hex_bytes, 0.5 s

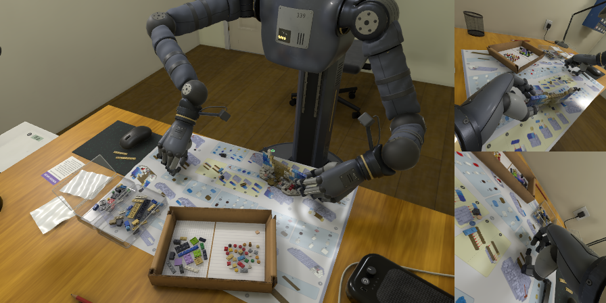R -184 606 663, -23 97 -4, -32 -12 -94, 14, tips 18 27 106, 17 67 108, 6 43 74, -10 40 66, -21 39 60. L 153 571 563, -57 60 56, 70 0 72, 22, tips 15 -28 124, 24 -66 126, 7 -65 125, -10 -40 66, -21 -39 59. Camera 611, -4 64 77, 100 7 0

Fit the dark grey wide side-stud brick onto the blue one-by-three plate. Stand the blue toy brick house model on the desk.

7F680380980A7FC835EEB8018418008067BF800800800800800800800800800800800800800800800800E167FE7BC7FF8018597F38008437FF800800800800800800
